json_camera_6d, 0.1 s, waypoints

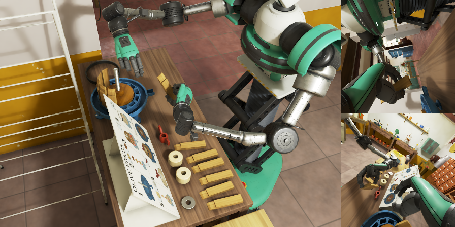R -121 -155 1146, 16 74 65, 31 58 -75, 23, tips 15 28 125, 24 66 126, 7 66 126, -10 40 65, -21 39 60. L 4 -77 1215, -60 -26 75, -68 66 -31, 24, tips 15 -28 124, 23 -67 126, 6 -67 125, -10 -43 56, -22 -42 51. Base. Camera 1018, 2 -67 -74
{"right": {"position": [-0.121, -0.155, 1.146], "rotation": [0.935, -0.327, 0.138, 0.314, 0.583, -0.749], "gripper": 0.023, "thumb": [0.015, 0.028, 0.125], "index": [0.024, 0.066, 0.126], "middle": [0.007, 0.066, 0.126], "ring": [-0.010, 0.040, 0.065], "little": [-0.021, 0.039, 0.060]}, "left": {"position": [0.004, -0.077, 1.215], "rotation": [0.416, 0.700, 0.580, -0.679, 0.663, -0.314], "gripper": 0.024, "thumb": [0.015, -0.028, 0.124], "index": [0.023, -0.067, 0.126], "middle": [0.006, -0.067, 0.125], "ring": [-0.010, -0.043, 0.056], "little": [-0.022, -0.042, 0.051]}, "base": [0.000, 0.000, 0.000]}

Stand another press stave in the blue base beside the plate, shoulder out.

{"right": {"position": [-0.056, -0.177, 1.141], "rotation": [0.762, -0.582, 0.285, 0.563, 0.377, -0.735], "gripper": 0.024, "thumb": [0.015, 0.027, 0.125], "index": [0.024, 0.066, 0.126], "middle": [0.007, 0.066, 0.126], "ring": [-0.010, 0.040, 0.065], "little": [-0.021, 0.040, 0.059]}, "left": {"position": [-0.004, -0.086, 1.211], "rotation": [0.333, 0.721, 0.608, -0.736, 0.602, -0.310], "gripper": 0.010, "thumb": [0.016, -0.035, 0.123], "index": [0.023, -0.063, 0.125], "middle": [0.006, -0.064, 0.124], "ring": [-0.010, -0.044, 0.056], "little": [-0.021, -0.041, 0.052]}, "base": [0.000, 0.000, 0.000]}
